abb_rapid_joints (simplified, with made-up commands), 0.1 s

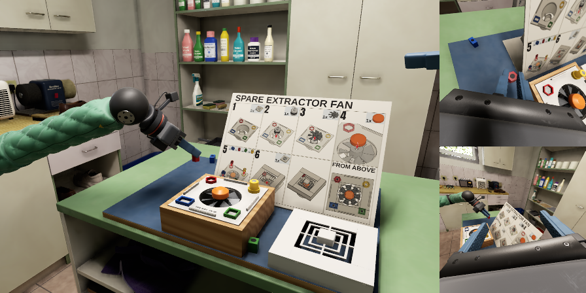R joints 55 35 -5 117 -82 71 -29, 691 -210 1266, 35 93 -7, 88 -30 37, 110. L joints 63 69 -46 134 -113 71 37, 678 276 1004, 67 -31 -67, -42 -91 0, 18. Torso joints 503. Camera 135 -225 1263, 76 57 -32, 60 -80 -2
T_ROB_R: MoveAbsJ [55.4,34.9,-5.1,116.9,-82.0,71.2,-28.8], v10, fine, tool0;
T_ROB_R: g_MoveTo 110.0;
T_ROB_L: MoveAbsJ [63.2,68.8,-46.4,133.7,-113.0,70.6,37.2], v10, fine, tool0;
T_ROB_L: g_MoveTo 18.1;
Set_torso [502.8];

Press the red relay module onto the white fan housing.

T_ROB_L: MoveAbsJ [65.7,66.2,-47.4,138.2,-115.1,76.2,44.3], v300, fine, tool0;
T_ROB_L: g_MoveTo 0.0;
